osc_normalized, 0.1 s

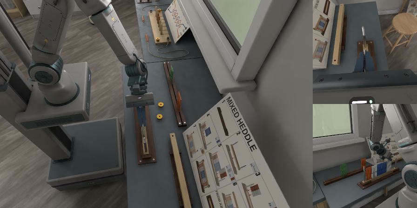R 420 -264 130, -3 -73 -69, -100 4 0, 3. Camera 409 -678 790, 10 60 -79, 98 -18 -1

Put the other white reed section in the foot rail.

[0.001, 0.016, -0.006, -0.006, 0.005, 0.000, 1.00]
